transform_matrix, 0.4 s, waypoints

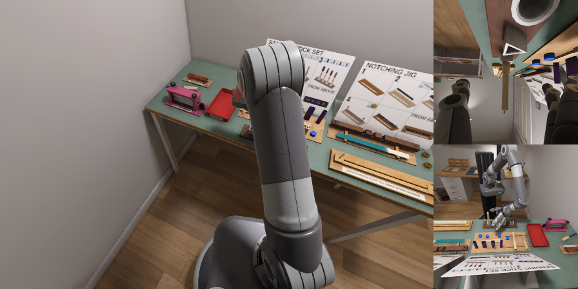R 545 -99 101, -17 -86 -48, 98 -20 2, 152, tips 0 -90 178, 30 122 159, 0 90 179, -30 122 159. Base. Camera 12 166 715, 57 8 -82, 13 -99 0
matrix: 0.109 0.980 -0.167 0.545 0.465 -0.199 -0.863 -0.099 -0.879 0.016 -0.477 0.101; gripper: 0.152; thumb: 0.000 -0.090 0.178; index: 0.030 0.122 0.159; middle: 0.000 0.090 0.179; ring: -0.030 0.122 0.159
base: 0.000 0.000 0.000

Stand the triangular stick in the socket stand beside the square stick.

matrix: 0.095 0.982 -0.165 0.547 0.480 -0.190 -0.857 -0.096 -0.872 0.002 -0.489 0.104; gripper: 0.138; thumb: 0.000 -0.080 0.176; index: 0.030 0.125 0.156; middle: 0.000 0.078 0.178; ring: -0.030 0.125 0.156
